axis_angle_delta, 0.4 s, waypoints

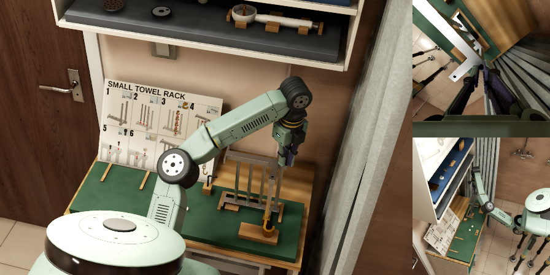R 723 -267 281, 0 0 -100, 72 -69 0, 8. Base. Camera -354 -265 1375, 71 15 -69, 22 -97 1

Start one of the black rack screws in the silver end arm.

position: -0.2 0.6 -0.1; rotation: 0.00 0.00 -1.00 56.8; gripper: 0.0
base: 0.0 0.0 0.0
